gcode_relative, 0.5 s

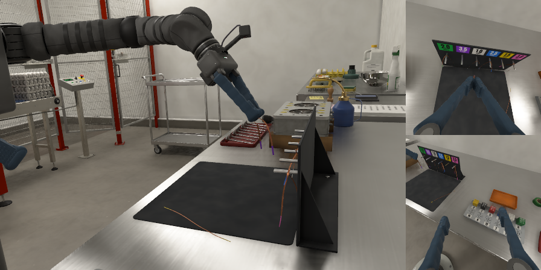R 494 -332 193, 74 18 -65, 37 -92 17, 124. L 765 86 166, 59 -27 -76, -30 -95 10, 0. Camera 805 -610 299, -22 95 -25, 98 21 -5

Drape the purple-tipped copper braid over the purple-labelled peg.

T2 G91 G1 X44.8 Y16.7 Z0.3 A2.5 B-7.1 C-12.0 S0.0
